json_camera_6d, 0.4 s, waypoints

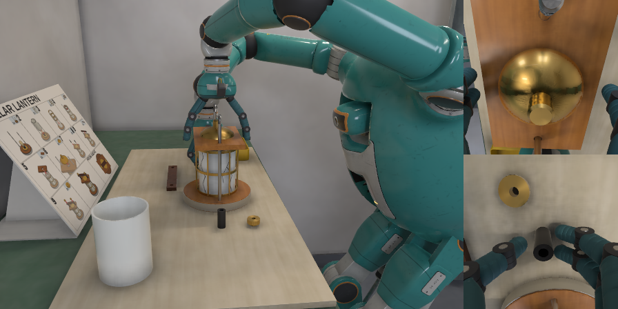R -70 36 1048, -1 95 31, 99 -3 13, 27, tips 0 -23 145, 12 22 147, -12 21 146. L -36 -50 864, -1 95 32, -99 3 -12, 126, tips 0 73 146, 12 -72 146, -12 -72 147. Base. Camera 403, 1 -95 -31
{"right": {"position": [-0.070, 0.036, 1.048], "rotation": [-0.132, -0.311, 0.941, 0.991, -0.034, 0.128], "gripper": 0.027, "thumb": [0.000, -0.023, 0.145], "index": [0.012, 0.022, 0.147], "middle": [-0.012, 0.021, 0.146]}, "left": {"position": [-0.036, -0.050, 0.864], "rotation": [0.122, 0.315, -0.941, -0.992, 0.030, -0.119], "gripper": 0.126, "thumb": [0.000, 0.073, 0.146], "index": [0.012, -0.072, 0.146], "middle": [-0.012, -0.072, 0.147]}, "base": [0.000, 0.000, 0.000]}

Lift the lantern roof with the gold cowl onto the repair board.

{"right": {"position": [-0.070, 0.036, 1.048], "rotation": [-0.132, -0.311, 0.941, 0.991, -0.034, 0.128], "gripper": 0.028, "thumb": [0.000, -0.024, 0.145], "index": [0.012, 0.023, 0.146], "middle": [-0.012, 0.022, 0.146]}, "left": {"position": [-0.036, -0.050, 0.864], "rotation": [0.124, 0.316, -0.941, -0.992, 0.030, -0.120], "gripper": 0.104, "thumb": [0.000, 0.061, 0.146], "index": [0.012, -0.059, 0.147], "middle": [-0.012, -0.059, 0.147]}, "base": [0.000, 0.000, 0.000]}
